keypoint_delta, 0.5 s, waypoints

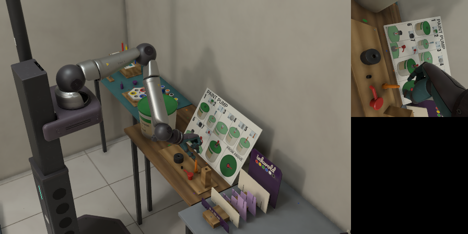R 86 1322 1578, 48 86 -19, 48 -8 87, 13, tips 15 27 124, 15 68 126, 6 43 74, -10 40 66, -22 39 59. Base. Camera 1439, 0 58 82, 100 0 0

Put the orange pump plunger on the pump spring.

R502513498502499501498500493t500500500i500500500m500500500r500500500l500500500 B500500500
